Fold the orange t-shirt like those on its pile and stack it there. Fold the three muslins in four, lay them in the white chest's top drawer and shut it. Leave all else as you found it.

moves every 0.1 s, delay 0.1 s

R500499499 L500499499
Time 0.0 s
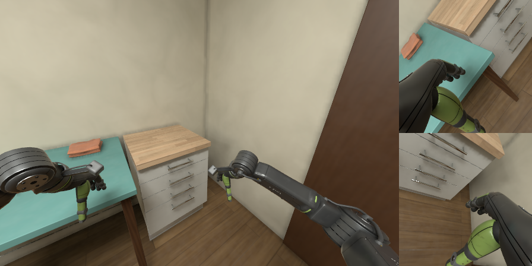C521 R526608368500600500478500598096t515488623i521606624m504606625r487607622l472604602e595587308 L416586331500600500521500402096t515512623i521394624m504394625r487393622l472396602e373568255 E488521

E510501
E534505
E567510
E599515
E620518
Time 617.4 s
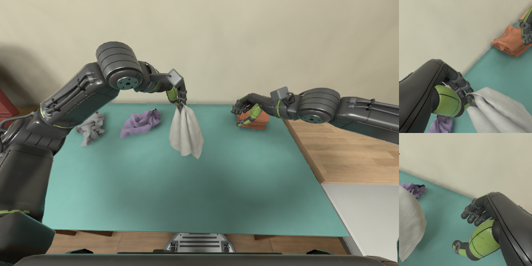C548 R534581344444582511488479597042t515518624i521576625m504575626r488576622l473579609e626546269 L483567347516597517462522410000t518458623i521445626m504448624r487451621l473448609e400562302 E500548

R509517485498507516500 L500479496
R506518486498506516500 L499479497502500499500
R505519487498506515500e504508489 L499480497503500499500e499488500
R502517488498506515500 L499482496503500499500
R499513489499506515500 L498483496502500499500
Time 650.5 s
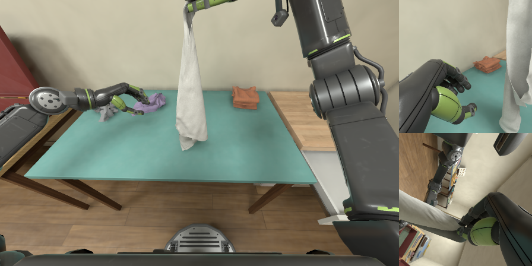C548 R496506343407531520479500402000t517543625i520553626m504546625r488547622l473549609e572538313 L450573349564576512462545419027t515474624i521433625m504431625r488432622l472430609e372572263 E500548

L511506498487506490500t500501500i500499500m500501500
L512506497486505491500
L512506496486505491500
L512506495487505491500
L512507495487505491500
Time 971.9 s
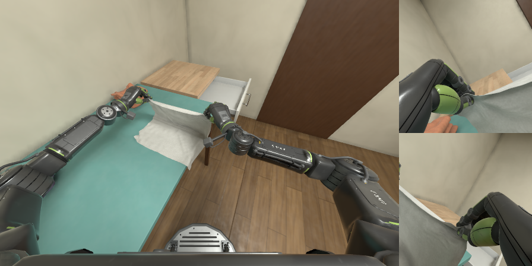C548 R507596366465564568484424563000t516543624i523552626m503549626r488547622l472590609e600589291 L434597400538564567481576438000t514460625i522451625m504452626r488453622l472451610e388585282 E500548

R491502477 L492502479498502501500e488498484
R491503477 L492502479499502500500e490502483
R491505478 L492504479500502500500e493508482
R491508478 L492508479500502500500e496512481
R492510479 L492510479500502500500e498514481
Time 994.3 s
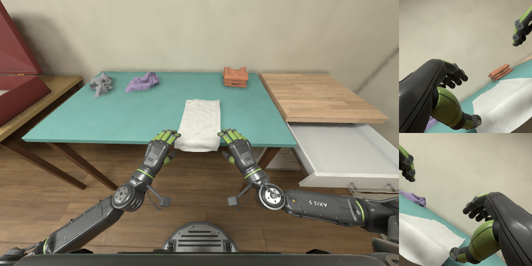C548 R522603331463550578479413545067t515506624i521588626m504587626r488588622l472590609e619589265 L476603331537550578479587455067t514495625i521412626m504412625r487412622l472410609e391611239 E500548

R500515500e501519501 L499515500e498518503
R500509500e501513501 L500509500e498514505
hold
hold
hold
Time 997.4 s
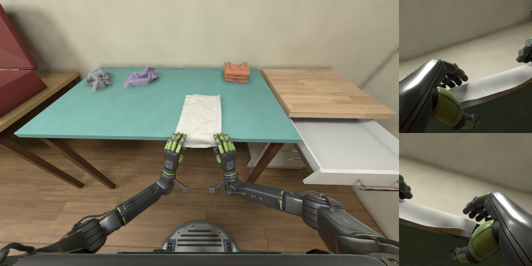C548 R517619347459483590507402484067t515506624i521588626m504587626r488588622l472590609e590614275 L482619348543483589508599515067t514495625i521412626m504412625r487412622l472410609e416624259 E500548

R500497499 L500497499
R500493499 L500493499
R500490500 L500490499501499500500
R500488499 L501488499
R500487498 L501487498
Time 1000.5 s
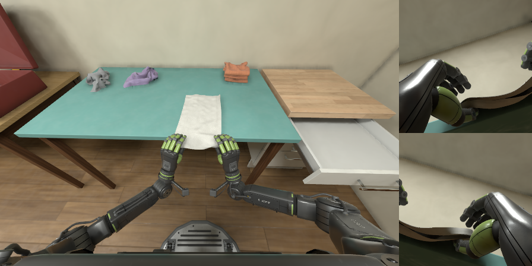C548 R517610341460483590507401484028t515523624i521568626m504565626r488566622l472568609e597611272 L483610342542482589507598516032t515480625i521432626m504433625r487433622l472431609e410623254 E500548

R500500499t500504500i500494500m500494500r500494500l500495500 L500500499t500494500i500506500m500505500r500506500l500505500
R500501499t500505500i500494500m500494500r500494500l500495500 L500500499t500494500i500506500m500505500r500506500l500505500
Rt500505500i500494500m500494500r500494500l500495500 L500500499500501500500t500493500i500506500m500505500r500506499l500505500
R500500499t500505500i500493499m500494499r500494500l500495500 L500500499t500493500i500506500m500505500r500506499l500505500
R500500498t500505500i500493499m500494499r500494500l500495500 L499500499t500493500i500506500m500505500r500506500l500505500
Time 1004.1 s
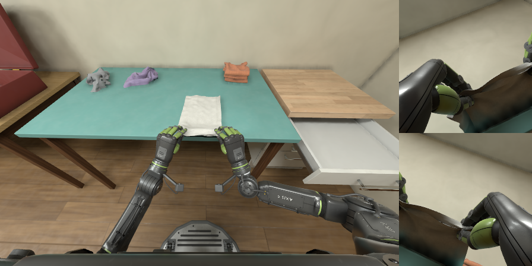C548 R517595343460514590494401513000t515537625i520549625m504548626r488547622l472549609e609601270 L483595344543515589493599486000t514462625i522448626m504450625r487453622l473451609e427630233 E500548

R499463513485499494500e509474516 L499463514485499507500e498499541
R499464512487499494500e507471521 L499463513487499506500e499495549
R499464512488500494500e504467523 L499463512488500506500e500491554
R500464511488501495500 L500463512488500506500e502485558
R500464510488500495500 L500464511489500505500e503480560
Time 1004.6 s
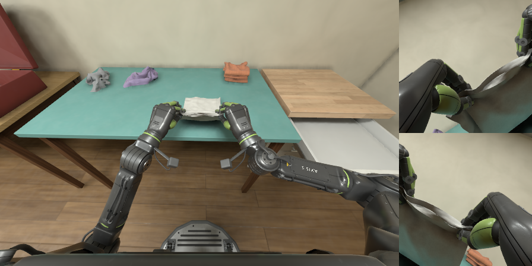C548 R517576349463542583482409538000t515538625i520550625m504548626r488547622l472549609e613585280 L482576350539543581481590461000t514462625i522448626m504449625r487453622l473451609e426628256 E500548

R500464509489500495500 L500463509489500505500e504474560
R499464508490500495500 L499463508490500505500e504469557
R499463506490500496500 L499463506491500504500
R499463502491500496500 L499464503491500504500
R500463500492500496500 L499462501492500504500e495454544
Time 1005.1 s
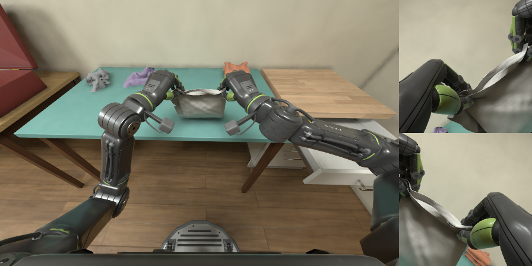C548 R517557354467561572475421555000t515538625i520550625m504548626r488547622l472549609e613565290 L483557355534561571473579445000t514461625i522448626m504449626r487453622l473451609e429613287 E500548

R499463499492500497500 L499462499493499503500e491451539
R499463499493500497500 L499463499493499503500
R500463498493500497500 L499463499493500503500
R500463497494500498500e493469504 L500462498494500503500e497451523
R500463497494500498500 L500463498495500503500e493451518
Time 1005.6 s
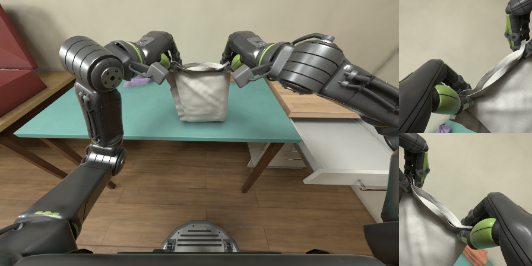C548 R517539354471571564470430565000t515538625i520550625m504548626r488547622l472549609e609547295 L483539355530572562469569435000t514461625i522448626m504449626r487453622l473451609e429588307 E500548

R499464495495500497500 L499464495495500502500
R499466490495500497500 L499466490495500502500
R500469487496500498500 L500469488496500502500e498460507
R500476488497500499500 L500476489497500502500e488465502
R500484491498500499500 L499484491e489478500
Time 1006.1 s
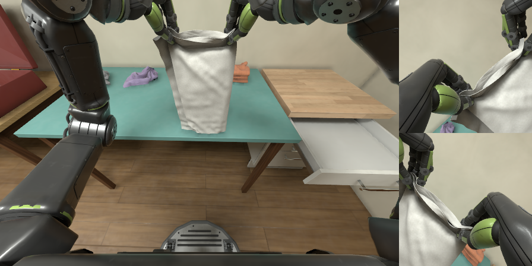C548 R517520349475579555467439572000t515538625i520550625m504548626r488547622l472549609e604533296 L483519351526580554465560428000t514461625i522448626m504449626r487453622l473451609e428563314 E500548

R500493495 Le493491499
L499499499
hold
hold
hold
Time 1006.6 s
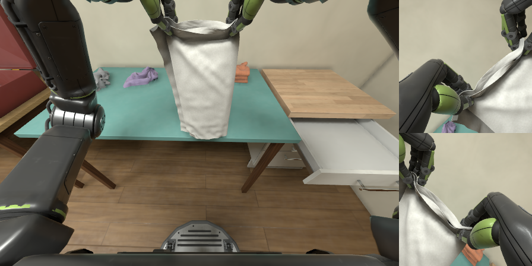C548 R517516347475581554467441574000t515538625i520550625m504548626r488547622l472549609e603530295 L483516349525581553465559427000t514461625i522448626m504449626r487453622l473451609e425557314 E500548

hold
hold
hold
hold
hold
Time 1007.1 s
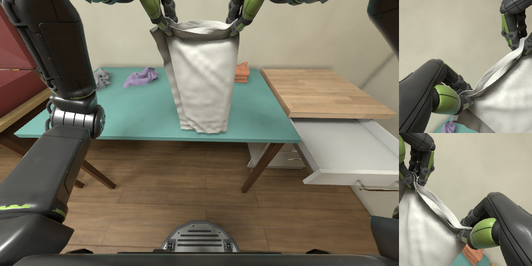C548 R517516347475581554467441573000t515538625i520550625m504548626r488547622l472549609e603530295 L483516349525581553465559427000t514461625i522448626m504449626r487453622l473451609e425557314 E500548

hold
hold
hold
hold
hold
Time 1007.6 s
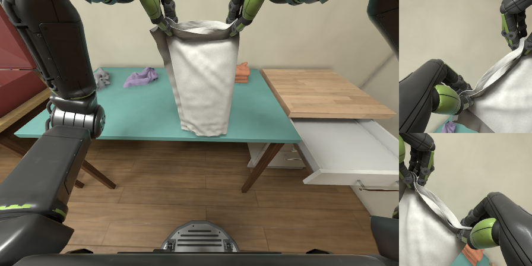C548 R517516347475581554467441573000t515538625i520550625m504548626r488547622l472549609e603530295 L483516349525581553465559427000t514461625i522448626m504449626r487453622l473451609e425557314 E500548

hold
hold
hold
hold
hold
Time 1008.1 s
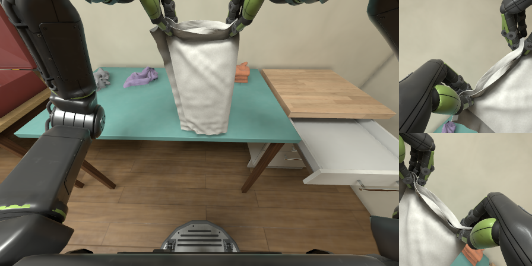C548 R517516347475581554467441573000t515538625i520550625m504548626r488547622l472549609e603530295 L483516349525581553465559427000t514461625i522448626m504449626r487453622l473451609e425557314 E500548

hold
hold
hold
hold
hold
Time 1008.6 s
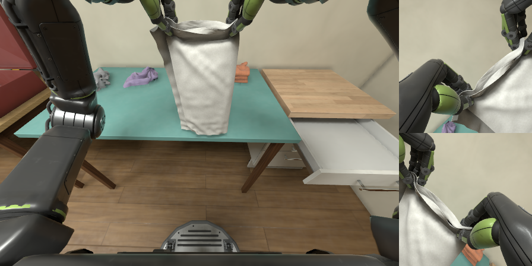C548 R517516347475581554467441573000t515538625i520550625m504548626r488547622l472549609e603530295 L483516349525581553465559427000t514461625i522448626m504449626r487453622l473451609e425557314 E500548

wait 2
B500497500
B500492500
B499486500
B499480499
B499474499
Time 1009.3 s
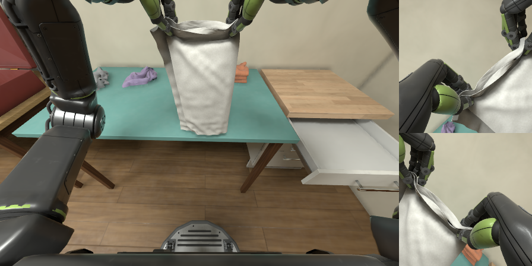C548 R517516347476581554467441574000t515538625i520550625m504548626r488547622l472549609e604530295 L483516349525581553465559427000t514461625i522448626m504449626r487453622l473451609e426557314 E500548

B499468499
B499462499
B499458499
B499454499
B498449499
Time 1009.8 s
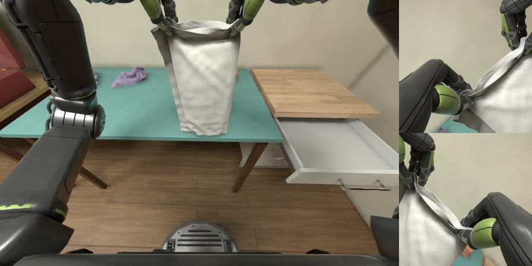C548 R517516347476581554467441573000t515538625i520550625m504548626r488547622l472549609e604530295 L483516349525581553465559427000t514461625i522448626m504449626r487453622l473451609e425557314 E500548

B498445499
B498442499
B498439498
B498437498
B498434498
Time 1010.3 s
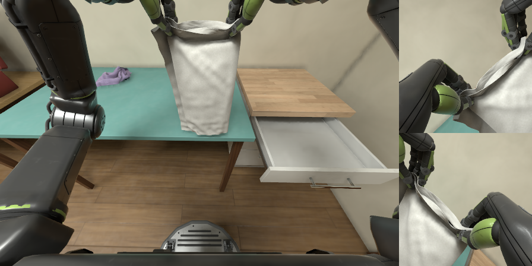C548 R517516347475581554467441573000t515538625i520550625m504548626r488547622l472549609e604530295 L483516349525581553465559427000t514461625i522448626m504449626r487453622l473451609e425557314 E500548

B498433499
B497433499
B497432498
B498433498
B498434498
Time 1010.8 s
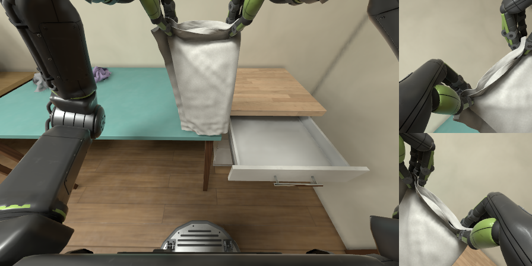C548 R517516347475581554467441573000t515538625i520550625m504548626r488547622l472549609e604530295 L483516349525581553465559427000t514461625i522448626m504449626r487453622l473451609e425557314 E500548

B498435498
B498438499
B498440499
B498443499
B498446498
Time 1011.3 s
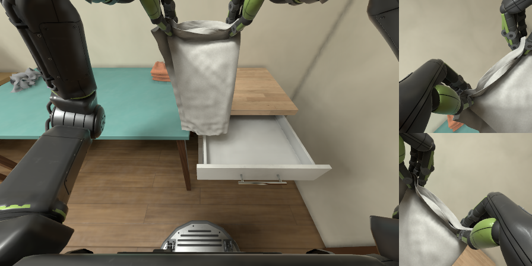C548 R517516347475581554467441573000t515538625i520550625m504548626r488547622l472549609e603530295 L483516349525581553465559427000t514461625i522448626m504449626r487453622l473451609e425557314 E500548

B498450498
B498455499
B499460500
B499465499
B499470499
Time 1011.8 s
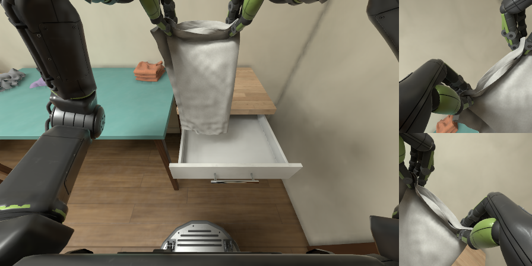C548 R517516347475581554467441573000t515538625i520550625m504548626r488547622l472549609e603530296 L483516349525581553465559427000t514461625i522448626m504449626r487453622l473451609e424557314 E500548

B499476499
B500482500
B500488500
B500494500
hold
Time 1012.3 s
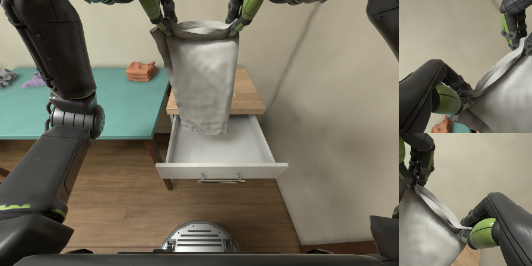C548 R517516347475581554467441573000t515538625i520550625m504548626r488547622l472549609e602530296 L483516349525581553465559427000t514461625i522448626m504449626r487453622l473451609e424557314 E500548

hold
hold
hold
R501499499
hold
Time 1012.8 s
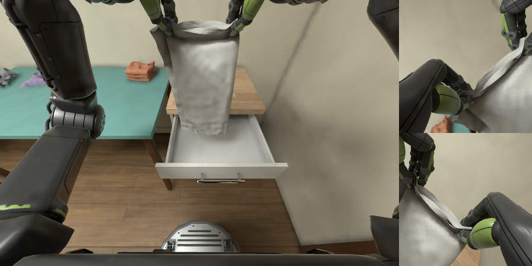C548 R517516347475581554467441573000t515538625i520550625m504548626r488547622l472549609e604530295 L483516349525581553465559427000t514461625i522448626m504449626r487453622l473451609e425557314 E500548

hold
hold
hold
hold
hold
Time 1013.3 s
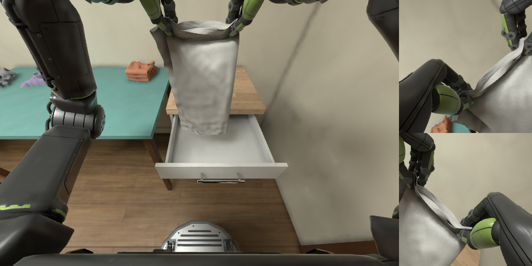C548 R517516347475581554467441573000t515538625i520550625m504548626r488547622l472549609e603530296 L483516349525581553465559427000t514461625i522448626m504449626r487453622l473451609e425557314 E500548

R499506498 L498505497e489502497
R498514497 L496512496e481505494
R497522497500499500500 L494520495
R497528498 L493525494
R498531497 L495527494500499499500
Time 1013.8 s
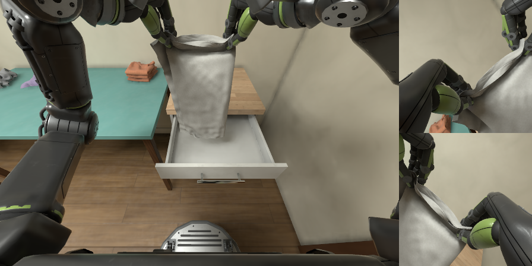C548 R516524347475581554466441573000t516538625i520550626m504548626r488547622l472549609e605534296 L481523347525581553465559427000t514461625i522448626m504449626r487453622l473451609e419561312 E500548

R499531496 L496527494
R500530496 L497528495
R501530497500500499500 L498529495
R501531497 L499529495
R501530496 L499528496500500501500
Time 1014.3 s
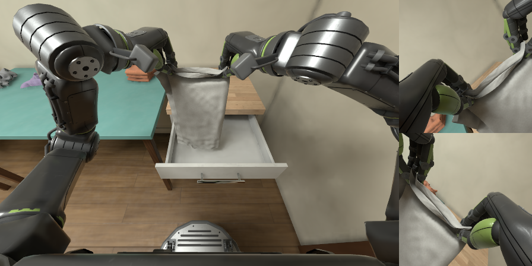C548 R515542346475581554466441573000t516538625i520550626m504548626r488547622l472549609e608543295 L480539345525581553466559427000t514461625i522448626m504449626r487453622l473451609e415575308 E500548

R501523496 L499523497
R501515497e503506497 L499516498
R501508498 L499507498
R501502499
hold
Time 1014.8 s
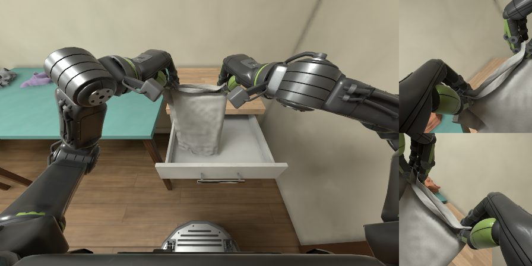C548 R515551344475581554466441573000t516538625i520550626m504548626r488547622l472549609e610548294 L480548345525581553466559427000t514461625i522448626m504449626r487453622l473451609e412583303 E500548

hold
hold
R501503500 L498505500
R500509501 L498511501
R500513504499500500500 L498515503
R500515508 L498516507
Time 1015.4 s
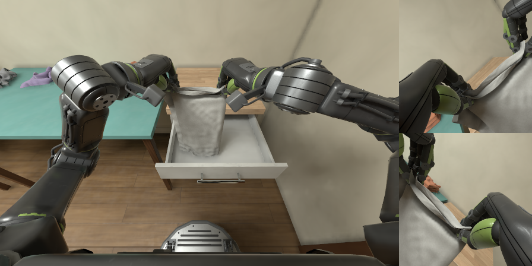C548 R515554345475581553466441573000t516538625i520550626m504548626r488547622l472549609e610550294 L480551345525581553466559427000t514461625i522448626m504449626r487453622l473451609e411585302 E500548

R501514513 L498515513
R501513517 L498513517
R502512520 L499512519
R502512520500501499500 L499511519
R501512519 L499511518499500501500
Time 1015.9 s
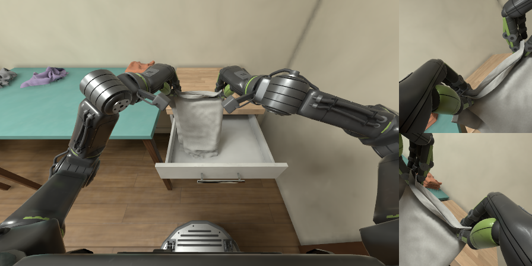C548 R515561354475581553466442574000t516538625i520550626m504548626r488547622l472549609e609555295 L480560354525581553466559427000t514461625i522448626m504449626r487453622l473451609e410592298 E500548

R501511518499500499500e498502502 L498511518
R501512518 L498512518
R501512518 L498512518
R502513517 L499513517499500501500
R502513516499501499500 L499514516
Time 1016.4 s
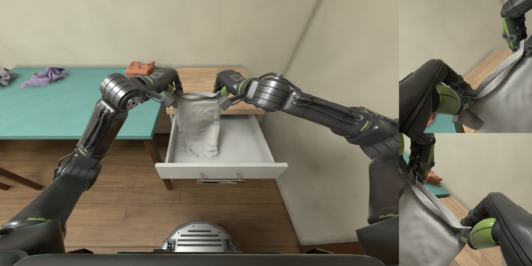C548 R515568364475582551465443574000t516538625i520550626m504548626r488547622l472549609e607558296 L480567364524582552465557426000t514461625i522448626m504449626r487453622l473451609e410594296 E500548

R502514516 L499514516
R501515516 L498514516500499500500
R502515515 L498514516
R502515515499500499500 L498514515500500501500
R502515515 L498515515
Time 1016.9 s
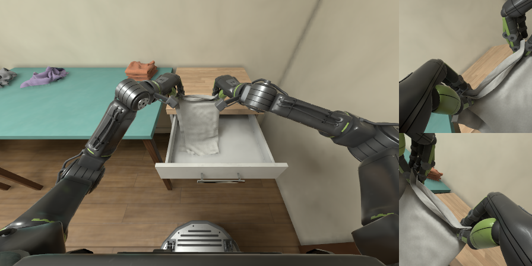C548 R515577372476583550465444575000t516538625i520550626m504548626r488547622l472549609e605563298 L480575373524583551465556425000t514461625i522448626m504449626r487453622l473451609e412597295 E500548

R502516515 L498516515
R502516515 L499516514
R502516515 L499516514499499500500
R502517514e495504503 L498516514
R502517514499500499500e494503504 L498516514500500501500
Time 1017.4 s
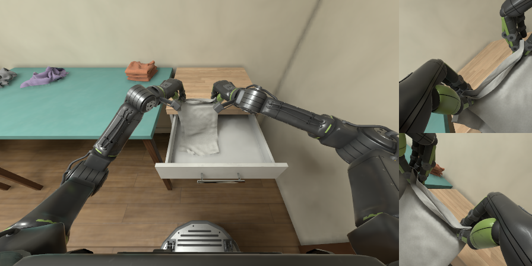C548 R515586381477584550465445576000t516538625i520550626m504548626r488547622l472549609e602567300 L480584381524584549465555424000t514461625i522448626m504449626r487453622l473451609e414599294 E500548

R502516514e493506504 L498517514500500501500
R502516514e492507504 L498517514
R502517515 L498516514
R502517515499501499500 L498516513499500501500
R503517514 L498517513
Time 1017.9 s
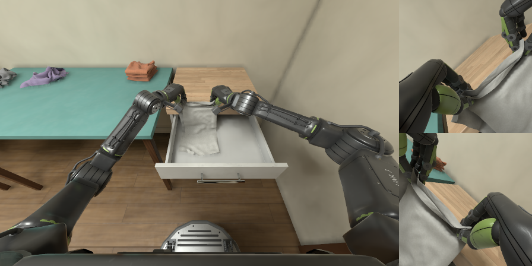C548 R515596389477584548464446576000t516538625i520550626m504548626r488547622l472549609e598570302 L480594389523584549464554424000t514461625i522448626m504449626r487453622l473451609e416600294 E500548

R503517513 L498517513
R502518512 L498518512
R503517511 L498517510
R503514508 L498514508
R503510505 L498510505
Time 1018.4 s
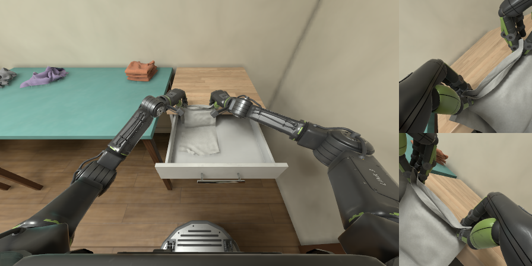C548 R515605395477585548464447577000t516538625i520550626m504548626r488547622l472549609e593574303 L480603395523585548464553423000t514461625i522448626m504449626r487453622l473451609e419601295 E500548

R502505502 L498504502
hold
hold
hold
hold
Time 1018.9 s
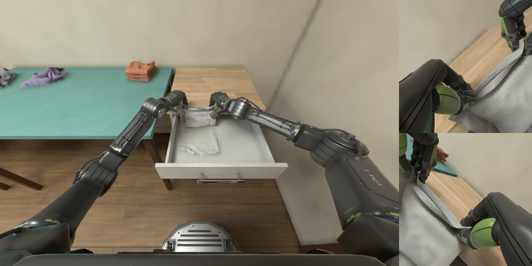C548 R515608396477585548464447577000t516538625i520550626m504548626r488547622l472549609e592576303 L480605397523585548464553423000t514461625i522448626m504449626r487453622l473451609e420602295 E500548

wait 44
R503499497 L499499496
R504499493499500499500 L500499491499499501500
R504500489 L500500487
R504500486499501499500 L500500485499500501500
R504502485499501499500 L500502483
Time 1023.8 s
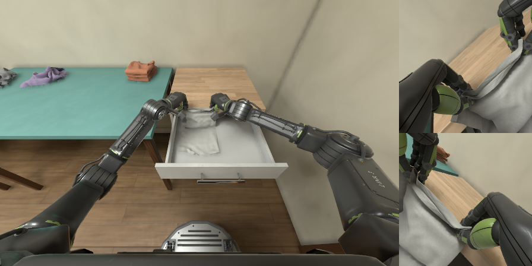C548 R516608393478585547464448577000t516538625i520550626m504548626r488547622l472549609e594576302 L481606393522585547464552422000t514461625i522448626m504449626r487453622l473451609e419603293 E500548

R504503485e508499495 L500503483499500501500
R504505486499500499500e508499495 L500505484
R504505486 L501505485499500501500
R504507485499501499500 L500506485
R504507486499501499500 L500506485
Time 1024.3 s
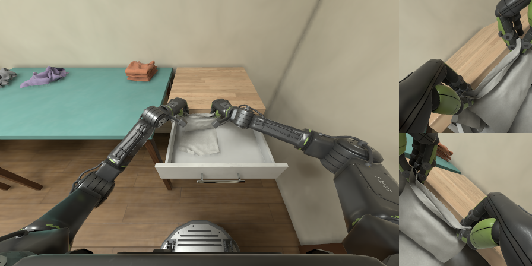C548 R517611385479586546463449578000t516538625i520550626m504548626r488547622l472549609e598578299 L482609384521586546463550422000t514461625i522448626m504448626r487453622l473451609e417607289 E500548

R503508487498500499500 L500508485499500501500
R503507487 L499508485
R503508487499500499500 L499509486498499501500
R503509487499501499500 L500509486
R503509488499501499500 L500509487499500501500
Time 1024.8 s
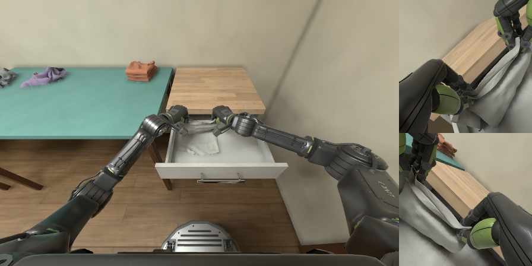C548 R517616378479587544463452579000t516538625i520550626m504548626r488547622l472549609e601581296 L483614377520588544463548420000t514461625i522448626m504449626r487453622l473451609e416611283 E500548

R503510488498500499500 L499510487499500501500
R503510489 L499511487499500501500
R503510489499501498500 L499511487498500501500
R503510489499501498500 L499511488
R503511489498500499500 L499511489499500501500
